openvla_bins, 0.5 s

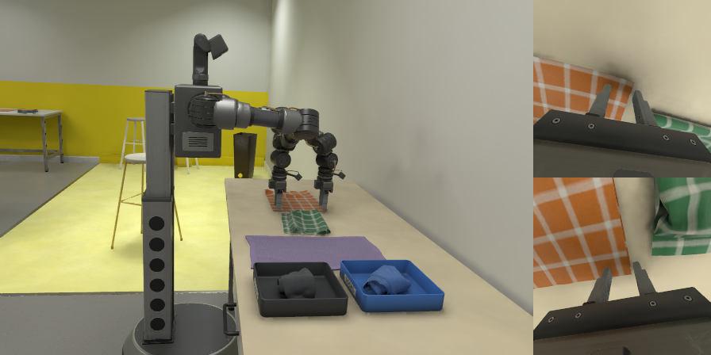R 49 120 1920, -5 96 27, 14 27 -95, 38. L 253 123 1949, -5 96 26, 14 27 -95, 39. Base. Camera 1385, 5 -97 -22

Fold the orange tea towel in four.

127 128 127 128 128 128 90 128 128 128 128 128 128 90 128 128 128
